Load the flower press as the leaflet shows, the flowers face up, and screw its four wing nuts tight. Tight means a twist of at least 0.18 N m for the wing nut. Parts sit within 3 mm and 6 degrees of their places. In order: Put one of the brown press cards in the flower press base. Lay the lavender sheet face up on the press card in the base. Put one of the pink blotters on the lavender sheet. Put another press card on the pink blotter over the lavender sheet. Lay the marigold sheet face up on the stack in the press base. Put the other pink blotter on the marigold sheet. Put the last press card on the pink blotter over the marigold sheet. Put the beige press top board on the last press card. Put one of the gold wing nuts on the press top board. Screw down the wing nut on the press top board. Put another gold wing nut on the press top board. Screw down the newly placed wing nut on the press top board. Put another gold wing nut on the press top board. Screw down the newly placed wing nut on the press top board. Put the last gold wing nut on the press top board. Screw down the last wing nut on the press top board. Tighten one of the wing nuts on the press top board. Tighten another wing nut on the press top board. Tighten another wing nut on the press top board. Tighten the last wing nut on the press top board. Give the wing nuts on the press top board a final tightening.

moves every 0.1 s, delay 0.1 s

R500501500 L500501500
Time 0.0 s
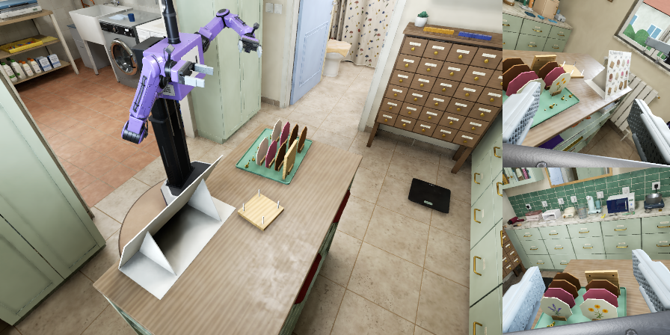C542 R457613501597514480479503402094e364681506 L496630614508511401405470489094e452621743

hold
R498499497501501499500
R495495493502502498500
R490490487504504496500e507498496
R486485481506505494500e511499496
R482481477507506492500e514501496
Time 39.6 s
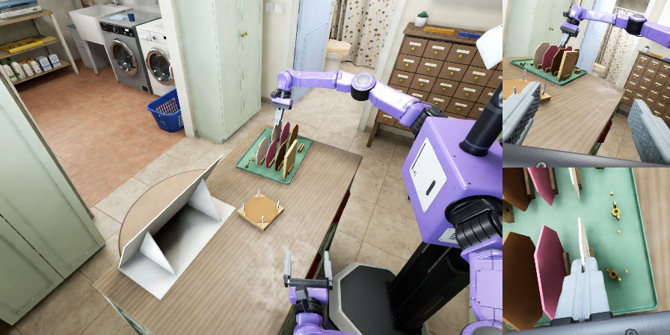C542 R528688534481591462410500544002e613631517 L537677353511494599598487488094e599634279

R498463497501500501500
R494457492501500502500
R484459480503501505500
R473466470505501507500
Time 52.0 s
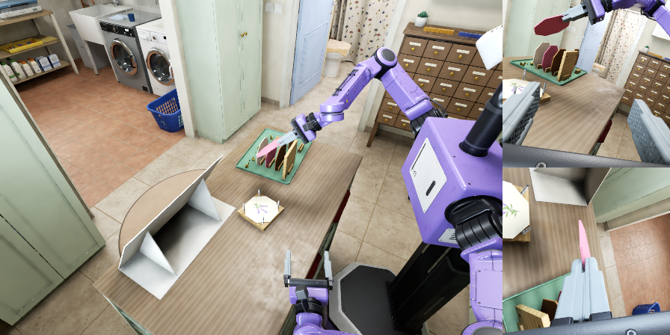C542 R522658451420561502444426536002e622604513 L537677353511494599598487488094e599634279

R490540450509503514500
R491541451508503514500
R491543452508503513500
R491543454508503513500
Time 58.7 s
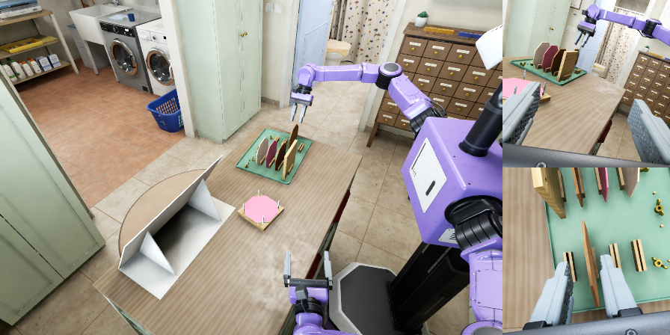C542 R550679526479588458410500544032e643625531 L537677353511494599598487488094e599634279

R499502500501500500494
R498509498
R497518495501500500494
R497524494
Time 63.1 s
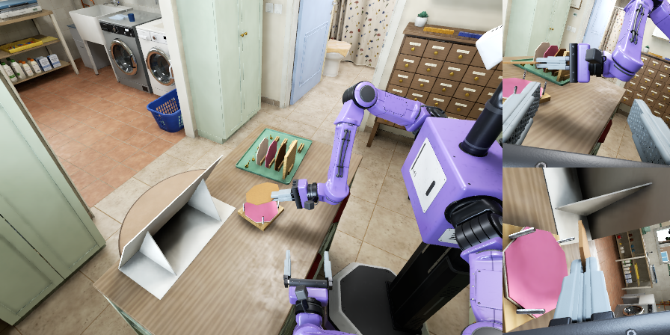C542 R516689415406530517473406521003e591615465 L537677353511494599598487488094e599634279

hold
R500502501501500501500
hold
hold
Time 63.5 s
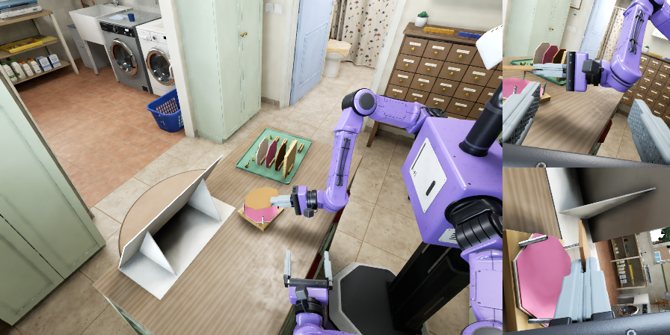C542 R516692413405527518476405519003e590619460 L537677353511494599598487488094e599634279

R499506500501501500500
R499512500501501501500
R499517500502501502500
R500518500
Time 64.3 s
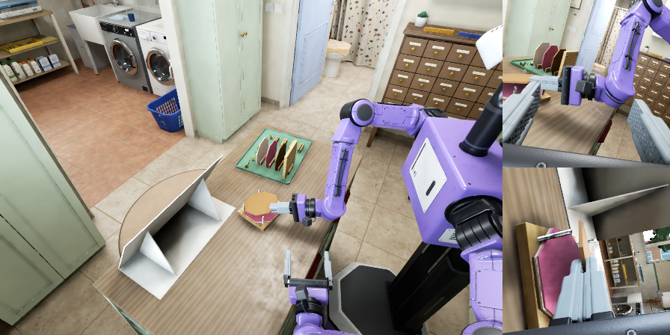C542 R515702413404522520481403516003e588627454 L537677353511494599598487488094e599634279

R500514500505500506500e498520490
R501512500505500507514e499519490
R501507500504500505509
hold
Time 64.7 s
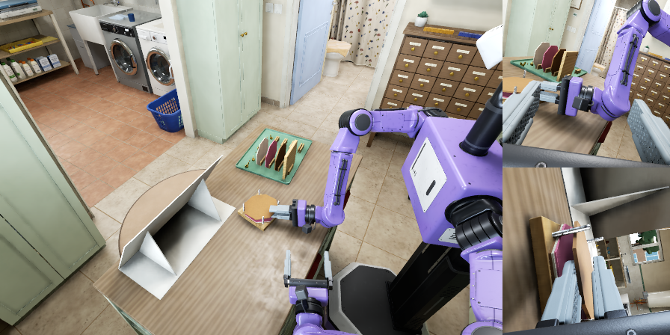C542 R515706412403515521487401510014e588632451 L537677353511494599598487488094e599634279

hold
hold
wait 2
R505500495e499505502
R511500491e499507501
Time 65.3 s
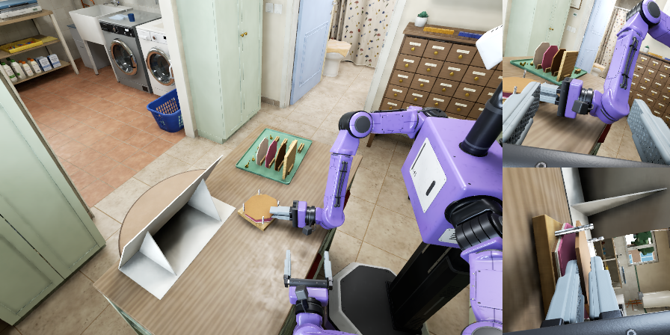C542 R516706412403513521488401509012e588634451 L537677353511494599598487488094e599634279

R516500487e499508503
R518497490499500499503e499504506
R516487503497499496500e499488522
R515476519494499492503e500474541
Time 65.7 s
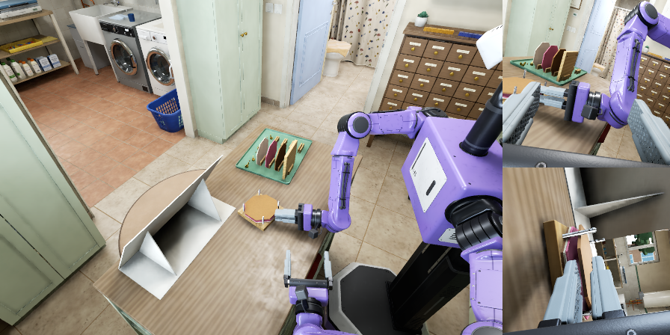C542 R521706409403514521487401510015e588636452 L537677353511494599598487488094e599634279

R512465534492498488500e505461561
R512460542490498486503
R512458545490498485500
R513457545490498485500
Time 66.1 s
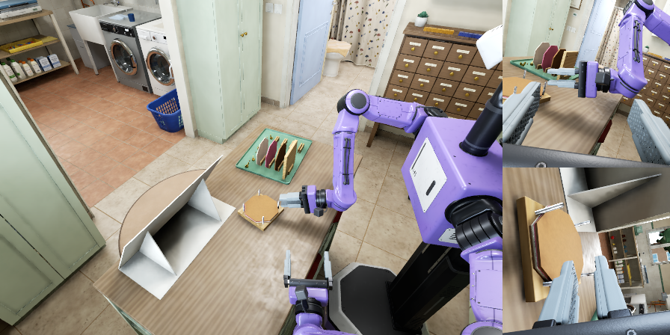C542 R526692422407532516471406520021e591621476 L537677353511494599598487488094e599634279

R512457545490497485500
R511459546489497484503
R508463548489497483500
R504469549488497482500
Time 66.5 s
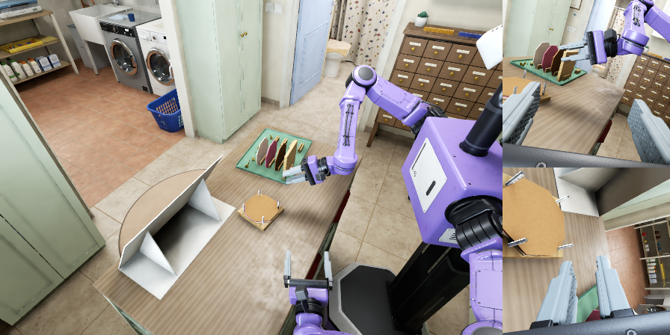C542 R530678437414551508453416529024e606614503 L537677353511494599598487488094e599634279

R500476550487497482500
R496482550487497482503
R493487549487497481500
R490492549487497481500
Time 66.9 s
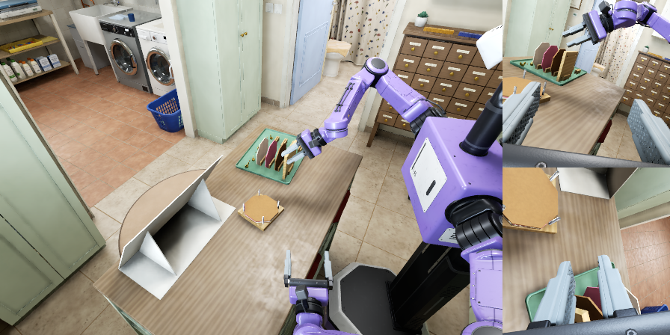C542 R529671453425566498438431537027e619615517 L537677353511494599598487488094e599634279

R487497548487497481500e517514515
R485502547487497482500
R483506547488497481500
R482509547488497481503
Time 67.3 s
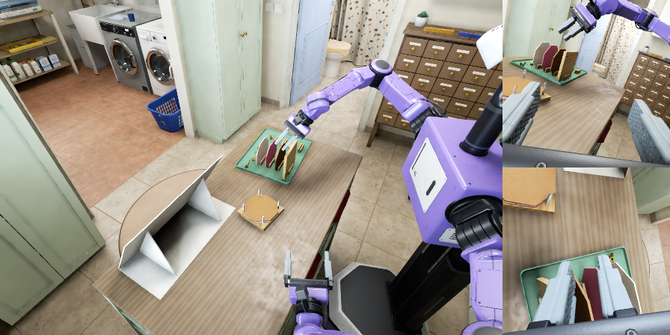C542 R525671469442580484423453544027e627619523 L537677353511494599598487488094e599634279

R480511546488496481500
R479514545488496482500
R478515544488497482500
R478516542489497483500
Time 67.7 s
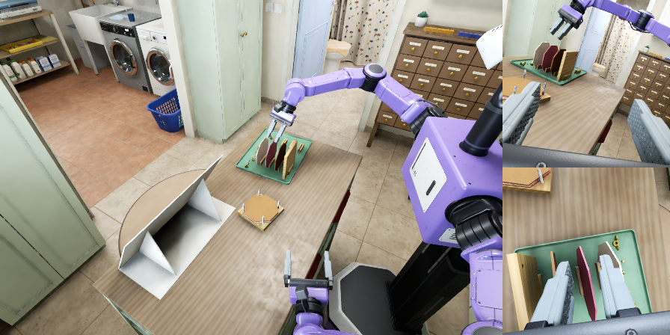C542 R518675486463588470413479545030e621623521 L537677353511494599598487488094e599634279

R481513535491498486500
R485510526493498490500
R491505515
hold
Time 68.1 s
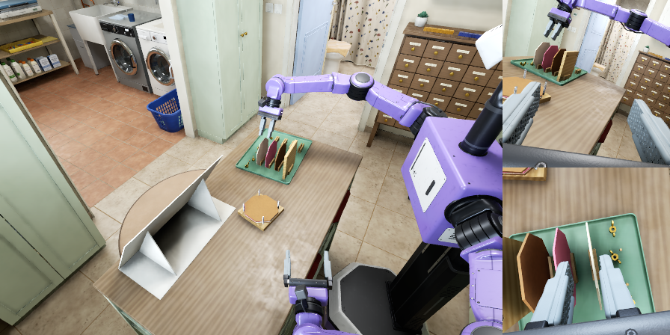C542 R511679497479589458410499544030e608627511 L537677353511494599598487488094e599634279

hold
hold
hold
R498510498500500500494
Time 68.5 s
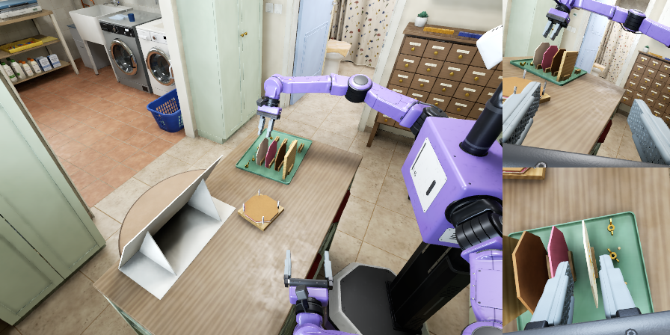C542 R511679498479589458410500544030e605629509 L538677353511494599598487488094e599634279

R497519496499500500489
R497526494
R496524495
R498516497500501500500
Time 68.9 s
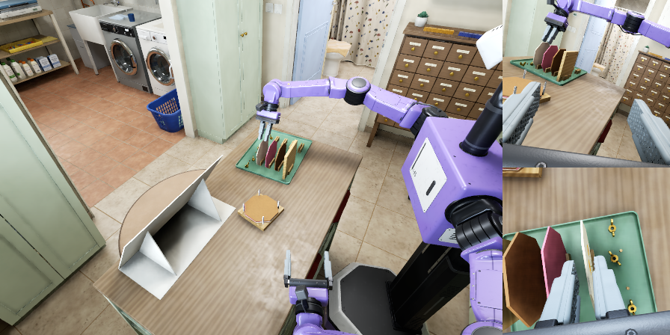C542 R510686497480588458410500544019e604631508 L537677353511494599598487488094e599634279

hold
hold
R500500500500500500481
R500500500
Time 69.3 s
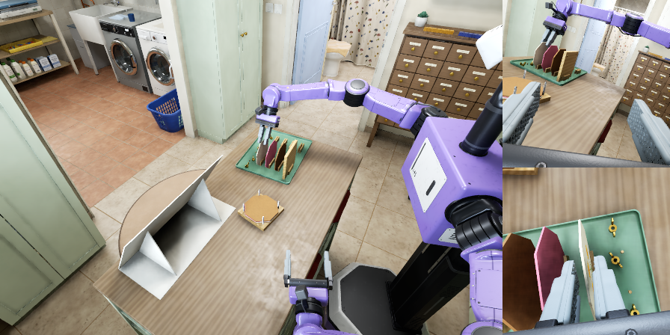C542 R510689496479588458410500544018e604633508 L537677353511494599598487488094e599634279

hold
hold
R500498500
R500489500
R500476499
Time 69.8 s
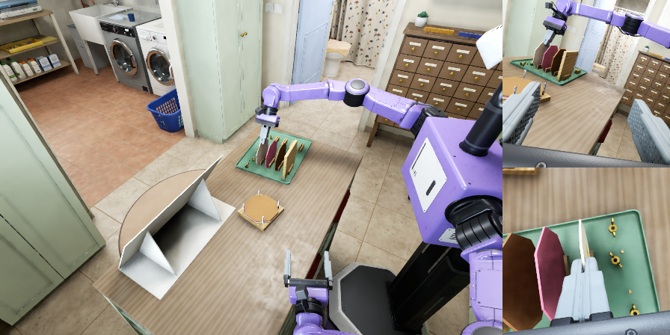C542 R510688496479588458410500544002e604633508 L537677353511494599598487488094e599634279

R500463496501500502500
R501456491502501504500
R502457479505501508500
R502462467508502512500
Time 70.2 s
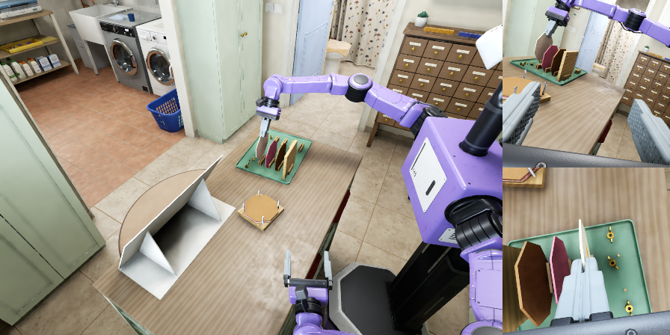C542 R510674493475588460411495545002e607626510 L537677353511494599598487488094e599634279

R502471455511503515500
R503477450511504518500
R503484448512503518500
R503488448512503519500
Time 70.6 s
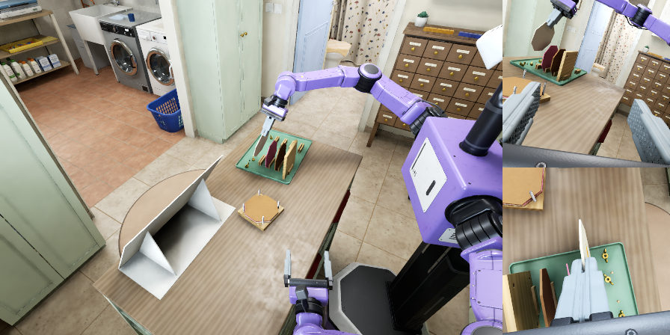C542 R510666479459587472415475546002e613620514 L537677353511494599598487488094e599634279

R503495448512503518500
R503500448512504519500
R503508448512504519500
R503513449512504519500
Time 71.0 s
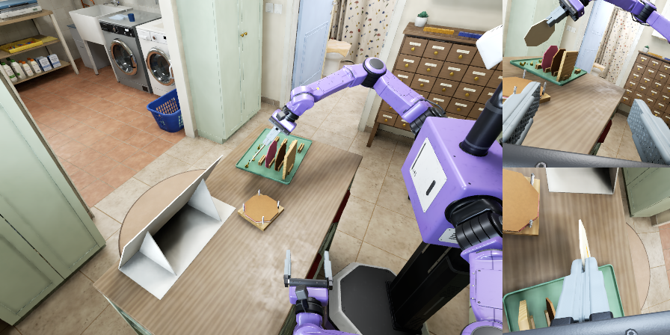C542 R511665459437577489427447543002e615612512 L537677353511494599598487488094e599634279

R503518449511503519500
R503522449511503519500e473495467
R504526449512504519500e467500459
R504529449512504519500
